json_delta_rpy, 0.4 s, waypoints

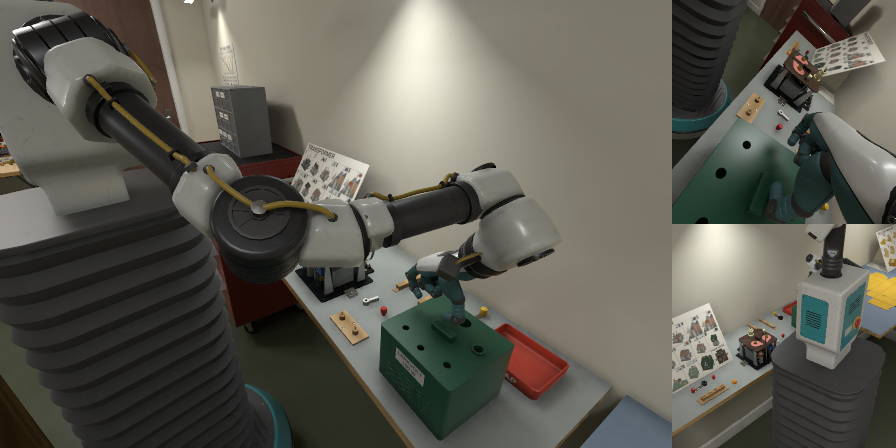R 366 -522 946, -1 1 -100, 19 98 1, 33, tips 16 14 109, 15 80 110, 7 43 74, -10 40 66, -22 39 59. Base. Camera -36 -743 1333, 58 69 -44, 76 -65 -3

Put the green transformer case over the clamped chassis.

{"arm": {"position": {"x": -8.2, "y": -35.8, "z": -0.1}, "rotation": {"roll": -0.3, "pitch": 0.2, "yaw": 0.2}, "thumb": {"thumb_x": -0.1, "thumb_y": -0.2, "thumb_z": 0.0}, "index": {"index_x": -0.4, "index_y": 0.0, "index_z": -0.1}, "middle": {"middle_x": 0.0, "middle_y": 0.0, "middle_z": 0.1}, "ring": {"ring_x": 0.0, "ring_y": 0.0, "ring_z": 0.3}, "little": {"little_x": 0.7, "little_y": 0.3, "little_z": -1.0}}, "base": {"forward": 0.0, "left": -0.2, "turn_left": 0.0}}
